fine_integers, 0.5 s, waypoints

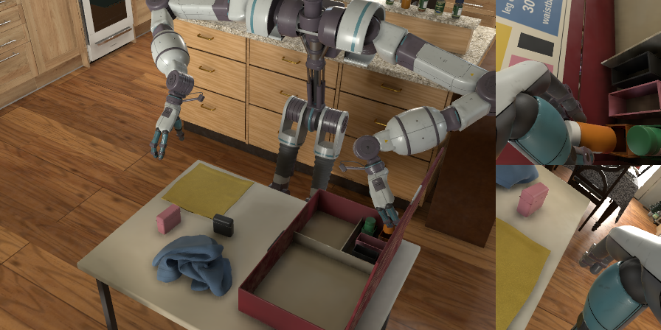R 475 -365 132, 0 0 -100, 100 -1 0, 119, tips 21 -14 152, 30 130 154, 6 130 155. L 421 514 136, -26 39 -88, -83 -56 0, 32, tips 21 -29 154, 30 -82 155, 6 -81 154. Base. Camera 1819 787 1360, -69 -41 -60, -52 86 1
47520,-36543,13170,-22261,-22084,12,11900,2129,-1357,15191,2995,12960,15360,574,13028,15451,42083,51440,13584,-25061,13374,6313,3222,2083,-2880,15360,3049,-8199,15467,619,-8084,15441,0,0,0

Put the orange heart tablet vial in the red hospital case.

47515,-36548,13165,-22260,-22083,11,11900,2125,-1353,15192,2996,12954,15362,572,13023,15453,42138,51188,12224,-24902,13149,6058,1702,2332,-4647,15019,2975,-6761,15068,567,-7633,15251,-6,7,-3
